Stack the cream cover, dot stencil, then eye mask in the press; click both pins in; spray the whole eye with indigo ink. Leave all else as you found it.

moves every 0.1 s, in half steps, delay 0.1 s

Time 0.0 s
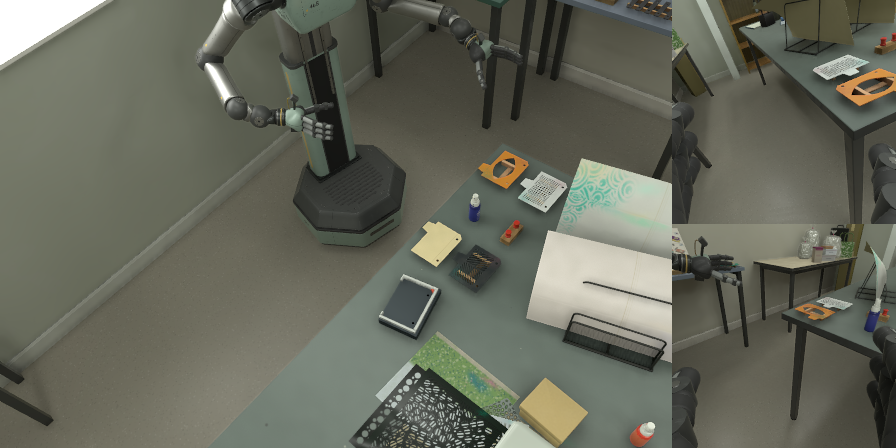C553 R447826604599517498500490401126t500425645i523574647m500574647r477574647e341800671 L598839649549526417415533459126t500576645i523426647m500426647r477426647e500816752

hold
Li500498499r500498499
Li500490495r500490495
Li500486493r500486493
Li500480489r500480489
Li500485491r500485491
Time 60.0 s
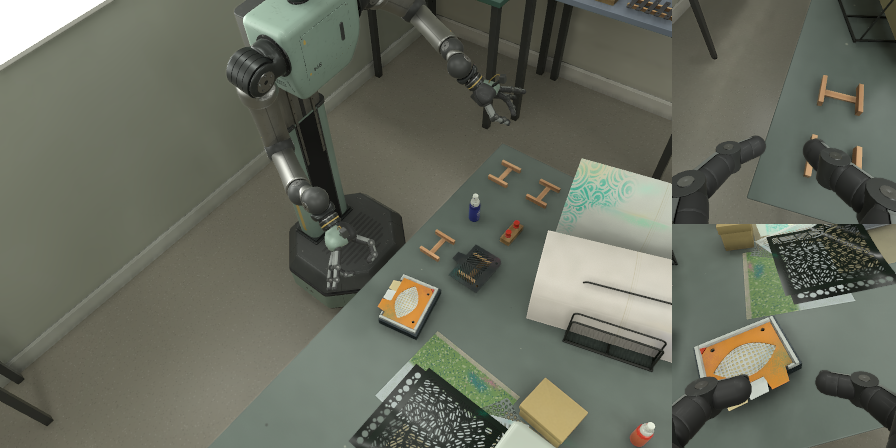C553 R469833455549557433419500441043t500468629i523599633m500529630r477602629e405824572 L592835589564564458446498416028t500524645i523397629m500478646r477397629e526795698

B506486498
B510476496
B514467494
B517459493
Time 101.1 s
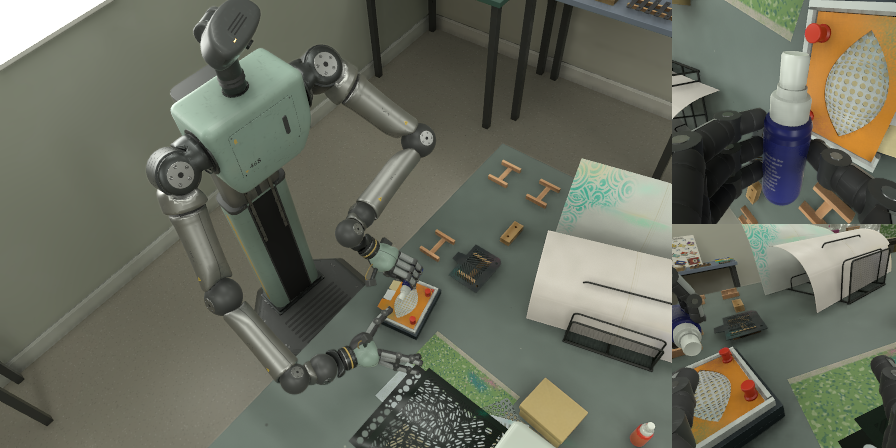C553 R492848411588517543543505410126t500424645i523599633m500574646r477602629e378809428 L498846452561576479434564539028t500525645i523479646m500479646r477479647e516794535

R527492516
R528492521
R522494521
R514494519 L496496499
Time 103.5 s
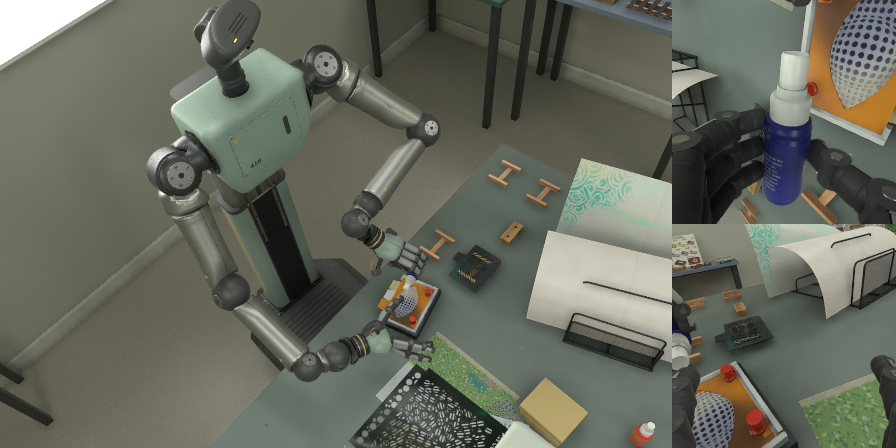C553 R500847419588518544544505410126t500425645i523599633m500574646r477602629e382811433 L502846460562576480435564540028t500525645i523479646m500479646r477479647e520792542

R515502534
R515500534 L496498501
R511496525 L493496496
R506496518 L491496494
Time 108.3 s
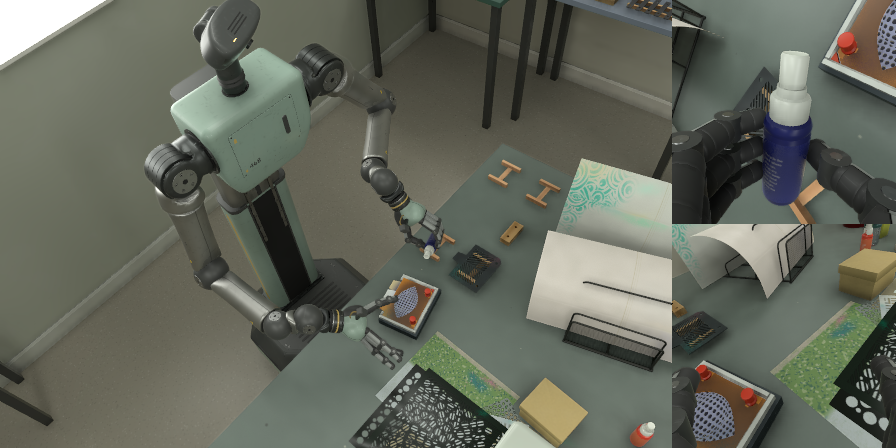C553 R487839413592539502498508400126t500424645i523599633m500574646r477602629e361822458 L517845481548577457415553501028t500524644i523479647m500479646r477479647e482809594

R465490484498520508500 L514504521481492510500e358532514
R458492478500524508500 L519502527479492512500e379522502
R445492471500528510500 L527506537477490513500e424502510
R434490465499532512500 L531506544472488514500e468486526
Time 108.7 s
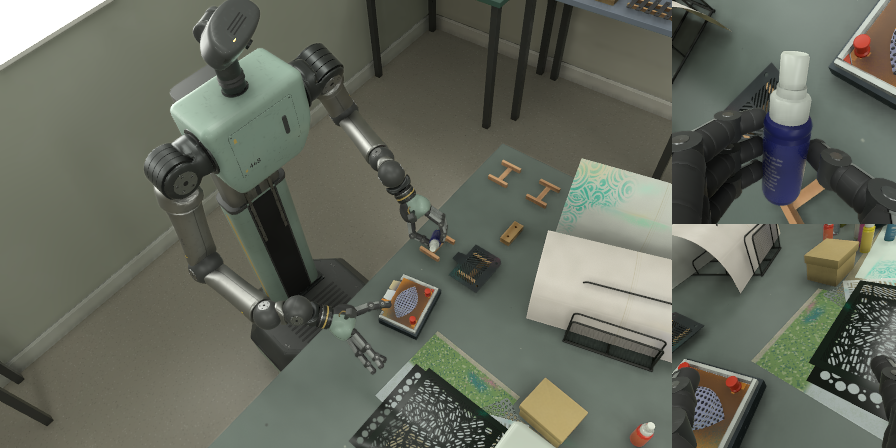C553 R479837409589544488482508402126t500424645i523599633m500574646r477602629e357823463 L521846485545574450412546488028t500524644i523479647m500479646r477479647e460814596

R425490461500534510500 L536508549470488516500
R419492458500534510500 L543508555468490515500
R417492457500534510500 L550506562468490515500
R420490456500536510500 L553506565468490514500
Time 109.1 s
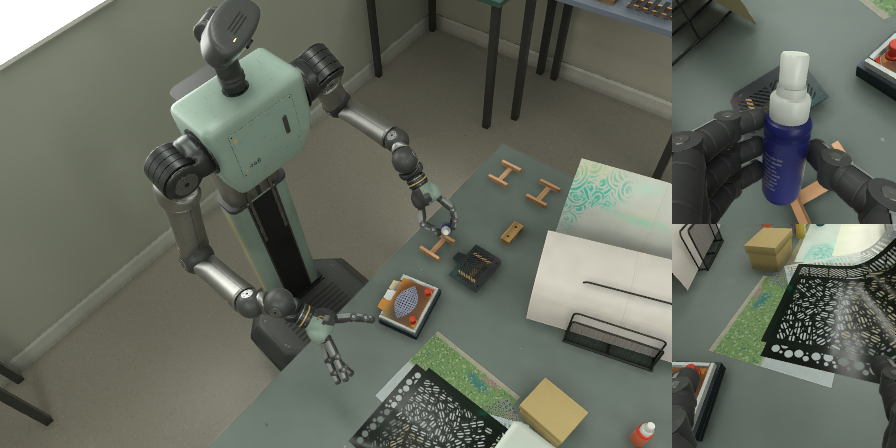C553 R460835398577552463454505411126t500424645i523599633m500574646r477602629e348823473 L532848498542564436409529470028t500524644i523479647m500479646r477479647e455808605

R425488459498536510500 L557508566466494513500
R432486463498534510500 L557512566465500511500
R443486469498528508500 L552512561465506509500
R458490478499520506500 L546514553466510507500
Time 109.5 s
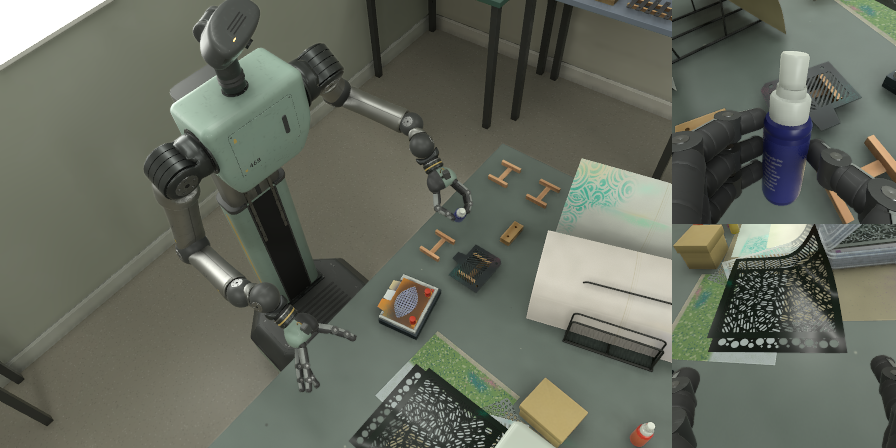C553 R446833390564556447436501423126t500424645i523599633m500574646r477602629e346822479 L543851510539552424408514463028t500524644i523479647m500479646r477479647e456805610

R479496491500510502500 L538514543468516505500
R495498497500504500500 L531516536471520502500
L527516528471522500500
L523520526471524500500
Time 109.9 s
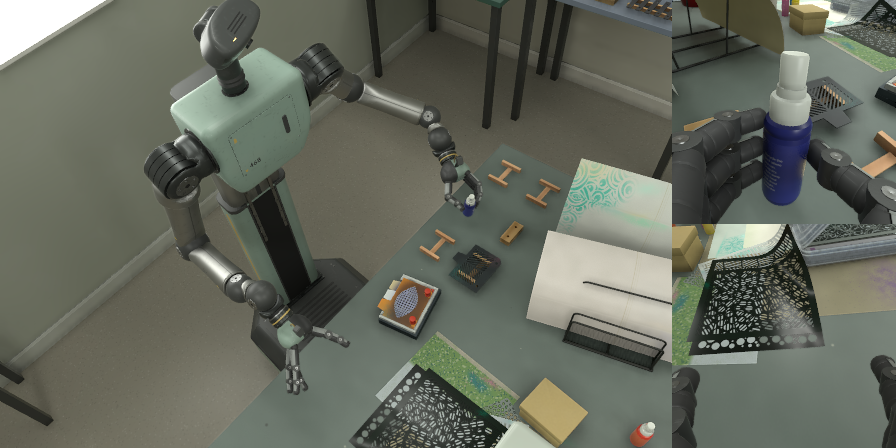C553 R442832388559557443430500428126t500424645i523599633m500574646r477602629e345822482 L551855519526533409404504474028t500524644i523479647m500479646r477479647e466802611

L523526526471524500500
L522532523478520499500
L515542518485512501500
L506540510494504501500
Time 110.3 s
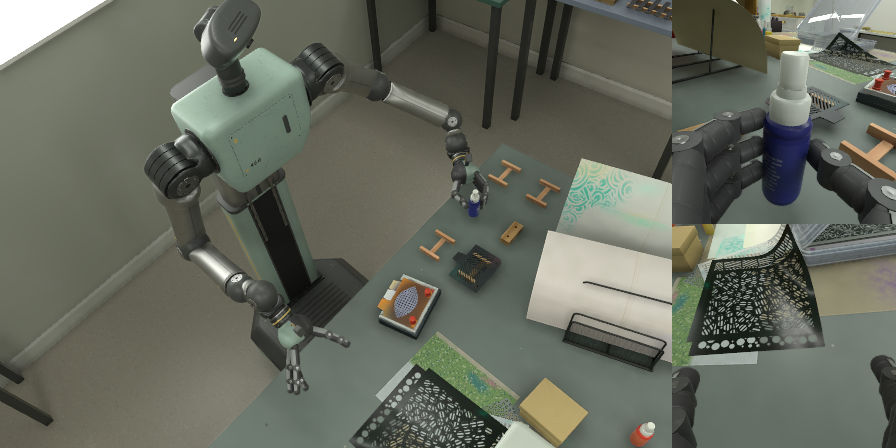C553 R443832388559557443430500428126t500424645i523599633m500574646r477602629e345822482 L556862524510515402401500490028t500524644i523479647m500478646r477479647e487799605

L499528504
L497514503
hold
Lt500485495i500508498m500508498r500508498
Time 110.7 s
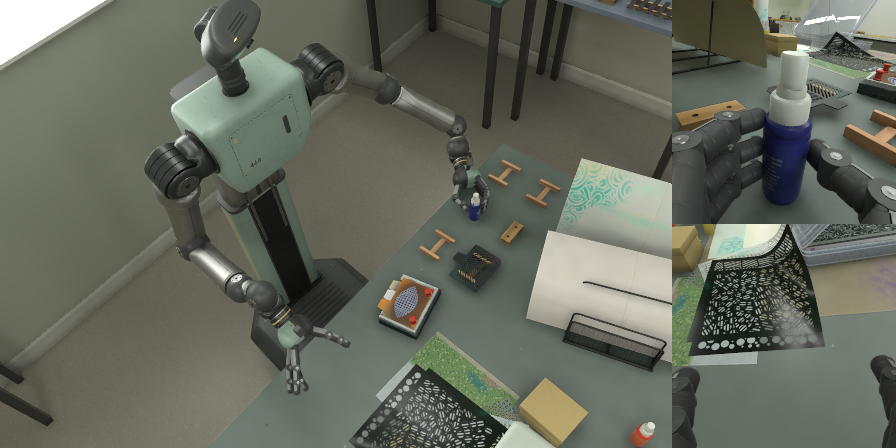C553 R442832388559557443430500428126t500424645i523599633m500574646r477602629e345822482 L556868525509514401400500491028t500524644i523479647m500478646r477479647e495799600

L498498500500500500500t500499500i500501500m500501500r500501500
Lt500501500i500499500m500499500r500499500
hold
L498498500t500500499i500499500m500499500r500499500
Li500499500m500499500r500499500
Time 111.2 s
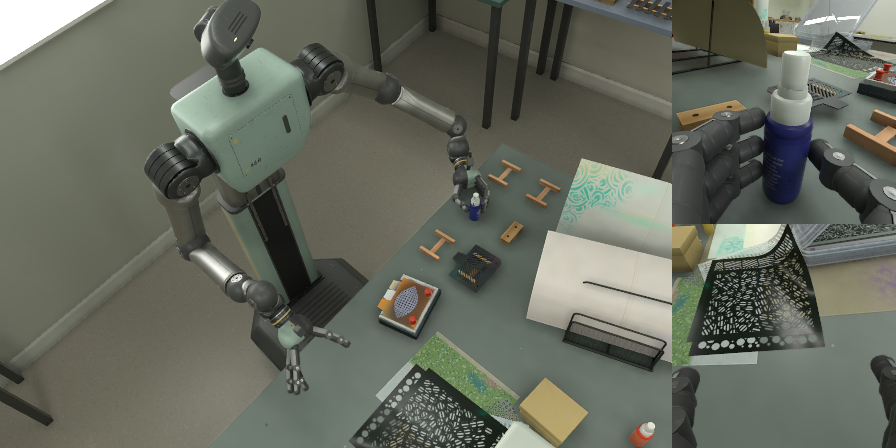C553 R443833388559557443430500428126t500424645i523599633m500574646r477602629e345822482 L556868524509514401400500491032t500527645i523477647m500477647r477477647e495799600

Lt500504500i500495500m500495500r500495500
Lt500509500i500491500m500491500r500491500
L498498500t500510501i500491500m500491500r500491500
Lt500506501
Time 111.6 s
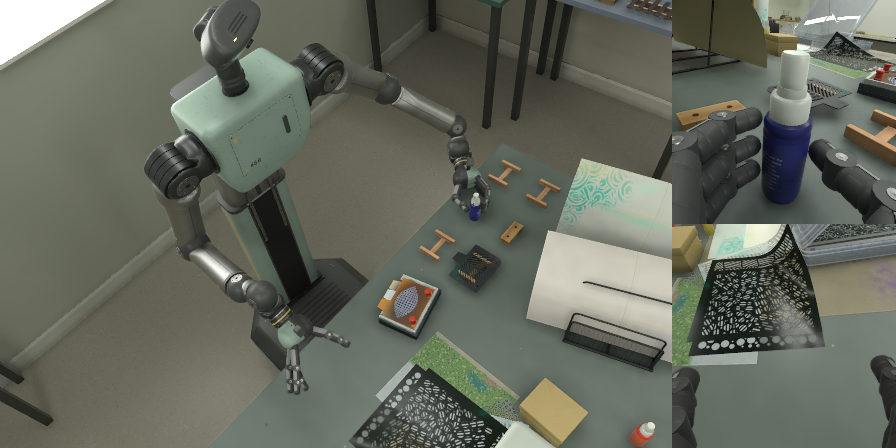C553 R443832388559557443430500428126t500424645i523599633m500574646r477602629e345822482 L556868524509514401400500491039t500530645i523473647m500473647r477473647e495799600

Lt500502500
hold
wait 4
R496498499 L497498497
hold
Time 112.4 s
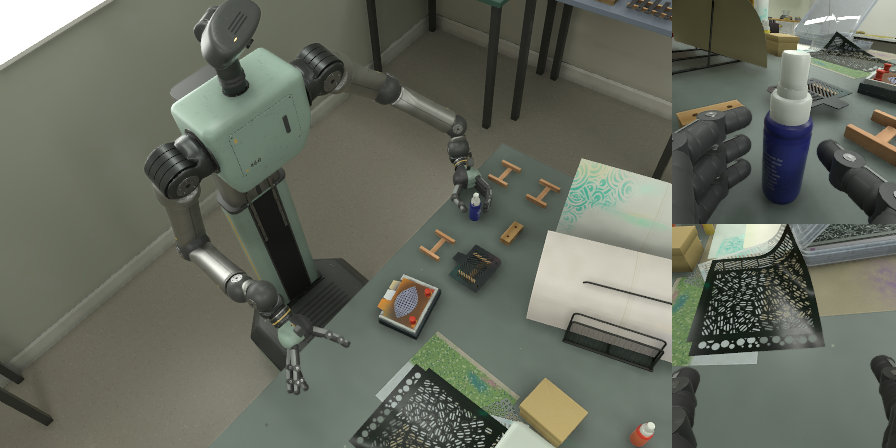C553 R443832388559557443430500428126t500424645i523599633m500574646r477602629e345822482 L556868524509514401400500491050t500535645i523467647m500467647r477467647e495799600

hold
hold
L494486525t500503500i500497500m500497500r500497500
L491472549t500506500i500493500m500494500r500493500
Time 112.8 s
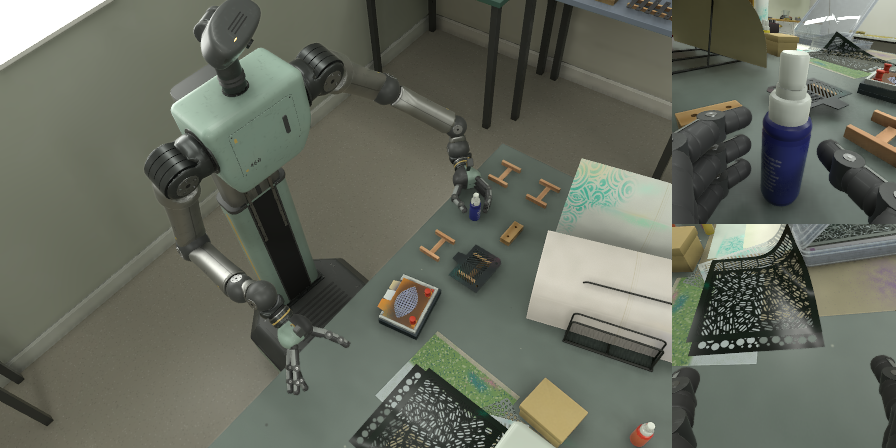C553 R442832388559557443430500428126t500424645i523599633m500574646r477602629e345822482 L556868524509514401400500491050t500535645i523467647m500467647r477467647e495799599

L491456561t500510500i500490500m500490500r500490500
L490444563t500512500i500489500m500489500r500489500
R496500499 L491434558498502500500t500513500i500488500m500488500r500488500
L492430545m500491500
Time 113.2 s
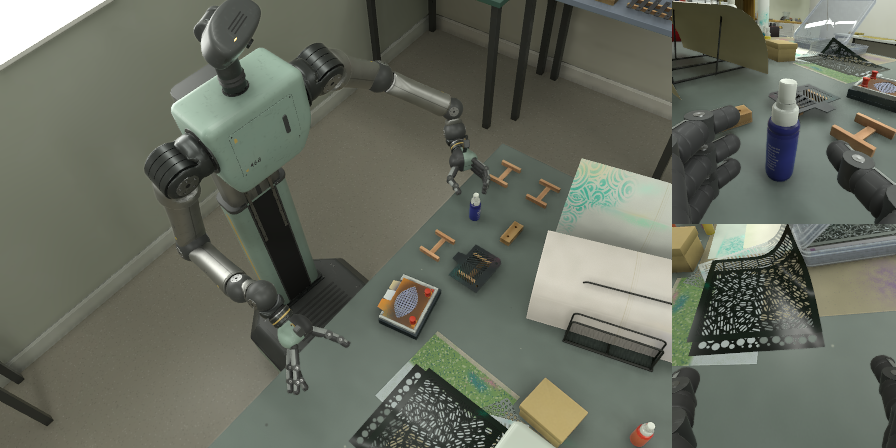C553 R442832388559557443430500428126t500424645i523599633m500574646r477602629e345822482 L555858538509514401400500491070t500544645i523457647m500457647r477457647e490794609

L493438533
L493454523
L495476511
L497492503
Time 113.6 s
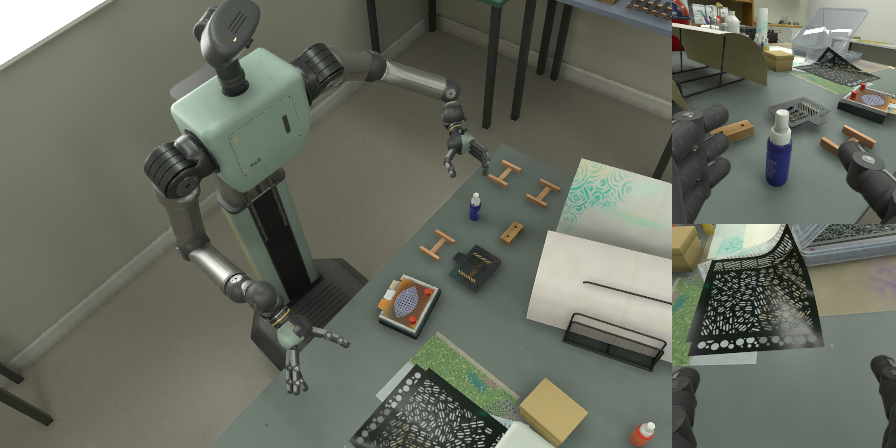C553 R442833388559557443430500428126t500424645i523599633m500574646r477602629e345822481 L554846545509514401400500491084t500551645i523450647m500450647r477450647e485789617

hold
hold
hold
hold
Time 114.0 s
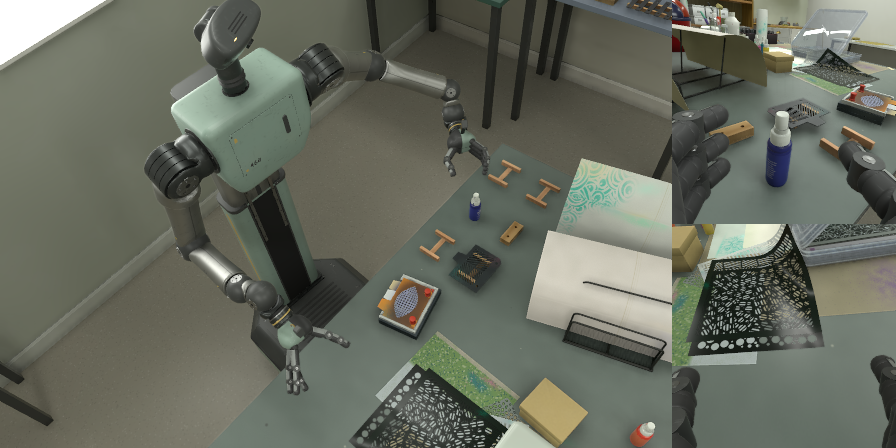C553 R442833388559557443430500428126t500424645i523599633m500574646r477602629e345822481 L554846545508513401400500491084t500552645i523450647m500450647r477450647e485788617

hold
hold
hold
hold
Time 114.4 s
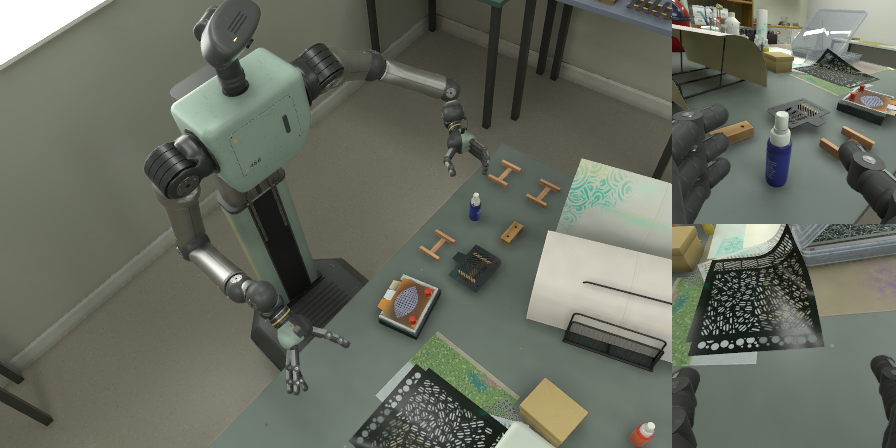C553 R442832388559557443430500428126t500424645i523599633m500574646r477602629e345822481 L554846545508513401400500491084t500552645i523450647m500450647r477450647e485788617

hold
hold
hold
hold
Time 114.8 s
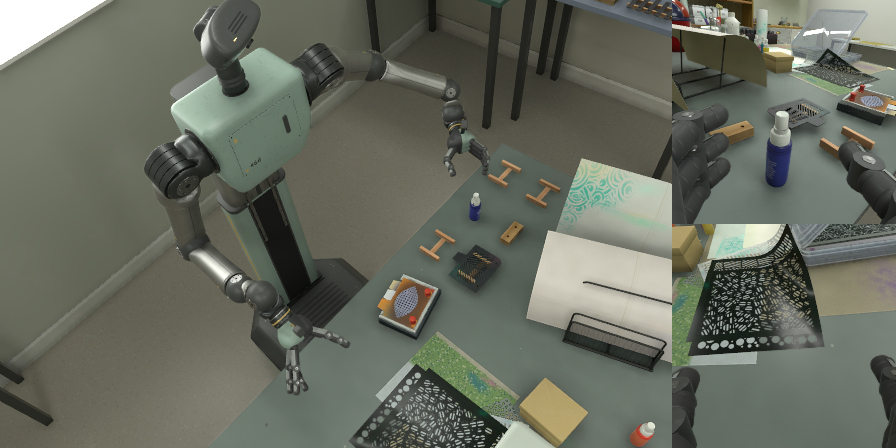C553 R442833388559557443430500428126t500424645i523599633m500574646r477602629e345822481 L554846545508513401400500491084t500552645i523450647m500450647r477450647e485788617

done
